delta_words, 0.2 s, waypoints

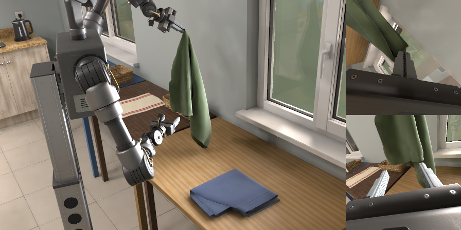R -74 816 1679, 40 -1 92, 92 1 -40, 70. L 13 420 1860, 72 62 31, 37 -72 59, 3. Base. Camera 1836, -3 43 90, 100 8 0

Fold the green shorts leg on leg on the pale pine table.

R left 1 tipnear 1 cw 2 L up 4 away 1 tipnear 9 ccw 3 tipleft 3 close 3 B500500500
